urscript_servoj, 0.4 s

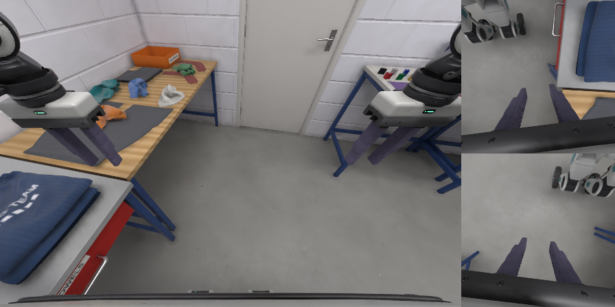R joints 113 69 -97 112 -77 100 -137, 398 -334 1032, 0 0 -100, -1 100 0, 50. L joints 114 67 -99 113 104 -99 47, 395 316 1032, 0 0 -100, -1 100 0, 50. Torso joints 361. Base. Head 0 48. Camera 149 0 1328, 67 0 -74, 0 -100 0
servoj([1.9647, 1.2018, -1.6901, 1.9492, -1.3431, 1.7462, -2.3888]) # right
rq_move(156) # right
servoj([1.9965, 1.1678, -1.7242, 1.9777, 1.8204, -1.7256, 0.8218]) # left
rq_move(156) # left
set_torso([0.361])
set_base([0.000, 0.000, 0.0000])
set_head([-0.0015, 0.8375])

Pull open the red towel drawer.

servoj([1.9642, 1.1982, -1.6897, 1.9492, -1.3431, 1.7453, -2.3856]) # right
servoj([1.9967, 1.1710, -1.7239, 1.9795, 1.8202, -1.7263, 0.8205]) # left
set_base([-0.030, -0.003, 0.1458])
set_head([0.0000, 0.8371])
